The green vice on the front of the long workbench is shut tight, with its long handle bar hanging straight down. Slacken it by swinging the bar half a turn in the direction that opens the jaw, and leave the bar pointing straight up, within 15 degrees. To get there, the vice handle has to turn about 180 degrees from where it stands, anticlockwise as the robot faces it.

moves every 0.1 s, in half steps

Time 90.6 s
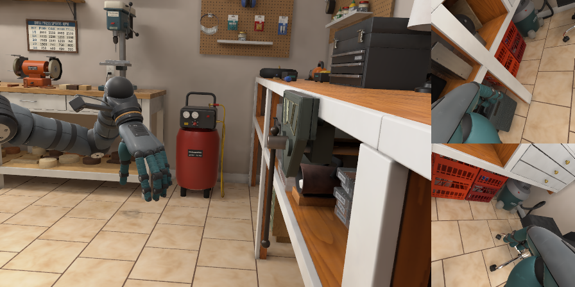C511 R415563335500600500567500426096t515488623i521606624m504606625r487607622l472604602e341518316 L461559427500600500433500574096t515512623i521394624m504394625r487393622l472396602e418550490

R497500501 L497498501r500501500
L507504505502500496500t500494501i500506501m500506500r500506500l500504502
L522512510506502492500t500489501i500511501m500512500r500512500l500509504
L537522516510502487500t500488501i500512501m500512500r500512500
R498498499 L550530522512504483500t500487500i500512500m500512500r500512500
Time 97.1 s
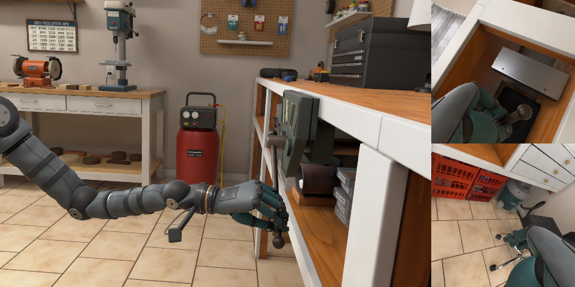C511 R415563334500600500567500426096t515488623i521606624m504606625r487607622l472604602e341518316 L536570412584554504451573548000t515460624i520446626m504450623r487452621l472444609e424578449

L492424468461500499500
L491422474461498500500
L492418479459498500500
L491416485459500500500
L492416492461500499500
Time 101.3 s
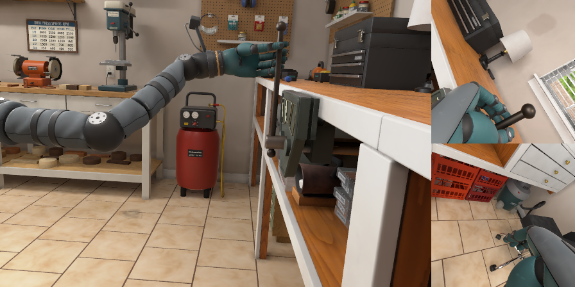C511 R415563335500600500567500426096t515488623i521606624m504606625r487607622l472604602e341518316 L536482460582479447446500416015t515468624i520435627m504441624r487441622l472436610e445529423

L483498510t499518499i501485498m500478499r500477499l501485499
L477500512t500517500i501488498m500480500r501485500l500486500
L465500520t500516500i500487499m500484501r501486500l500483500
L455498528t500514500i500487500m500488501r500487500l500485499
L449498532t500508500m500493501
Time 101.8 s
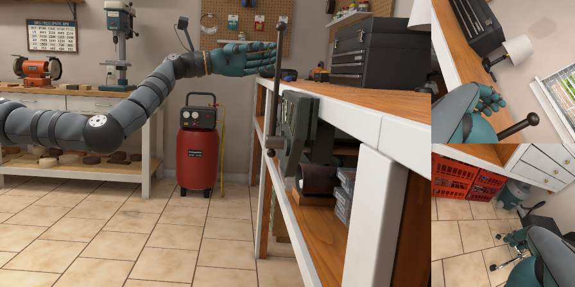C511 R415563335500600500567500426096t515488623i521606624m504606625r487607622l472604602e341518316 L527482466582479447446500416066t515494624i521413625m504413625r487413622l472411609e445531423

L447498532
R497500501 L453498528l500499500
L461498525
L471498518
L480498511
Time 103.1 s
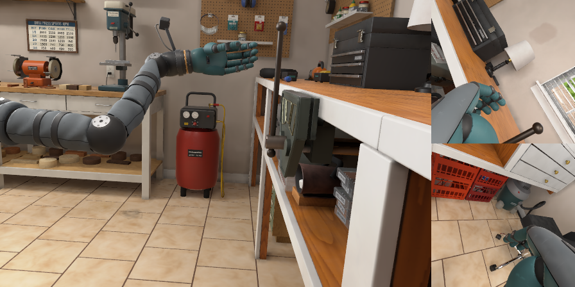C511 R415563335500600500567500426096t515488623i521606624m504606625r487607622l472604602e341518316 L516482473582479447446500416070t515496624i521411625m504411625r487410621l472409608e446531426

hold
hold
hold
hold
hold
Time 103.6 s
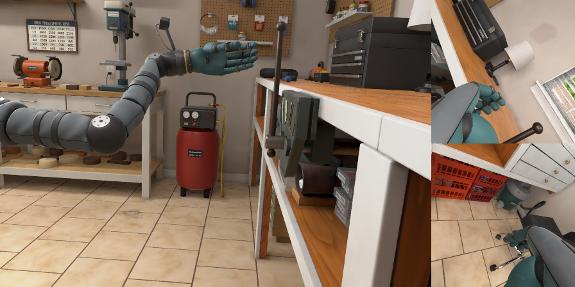C511 R415563335500600500567500426096t515488623i521606624m504606625r487607622l472604602e341518316 L516482472582479447446500416070t515496624i521411625m504411625r487410621l472409608e446531426

hold
hold
hold
hold
hold
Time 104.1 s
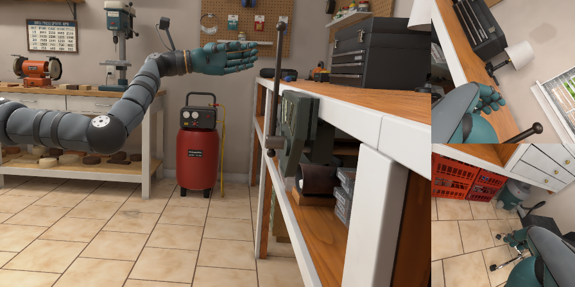C511 R415563335500600500567500426096t515488623i521606624m504606625r487607622l472604602e341518316 L516482472582479447446500416070t515496624i521411625m504411625r487410621l472409608e445531426

done
